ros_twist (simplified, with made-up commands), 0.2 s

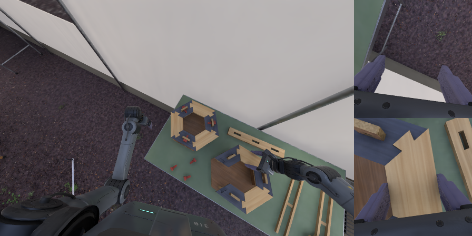R 321 -418 911, 17 38 -91, 92 -39 0, 81. L 410 284 876, 0 0 -100, 0 100 0, 94. Base. Camera 214 11 1656, 35 7 -93, 19 -98 0

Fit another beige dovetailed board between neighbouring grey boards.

right_twist: {linear: {x: 0.000, y: 0.000, z: -0.018}, angular: {x: 0.00, y: 0.00, z: 0.00}}
right_gripper: {position: 0.068}
left_twist: {linear: {x: 0.000, y: 0.000, z: 0.000}, angular: {x: 0.00, y: 0.00, z: 0.00}}
left_gripper: {position: 0.094}
cmd_vel: {linear: {x: 0.000, y: 0.000}, angular: {z: 0.00}}
